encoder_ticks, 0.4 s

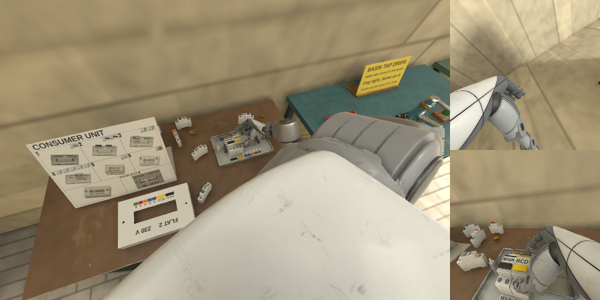R joints -28 60 -21 104 -20 -4 125, 409 -427 81, 31 60 -74, 88 -47 -1, 38, tips 13 13 134, 17 88 136, 7 48 73, -11 45 65. L joints -25 54 74 123 -95 52 -87, 378 538 671, 84 -53 7, -54 -84 7, 104, tips 9 10 133, 25 -112 135, 6 -113 135, -11 -113 131. Torso joints 934. Base. Head -43 58. Camera 100 -47 758, 38 -36 -85, -69 -73 0
1734,2728,1808,3236,1818,1998,3468,38,13,13,134,17,88,136,7,48,73,-11,45,65,1765,2658,2892,3451,970,2643,1057,104,9,10,133,25,-112,135,6,-113,135,-11,-113,131,934,0,0,2048,1555,2711

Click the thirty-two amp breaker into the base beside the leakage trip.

1766,2878,1760,3250,1840,2021,3462,50,12,5,134,16,96,136,7,47,79,-11,44,71,1766,2658,2891,3451,970,2643,1057,104,9,10,133,25,-112,135,6,-113,135,-11,-113,131,934,0,0,2048,1555,2711
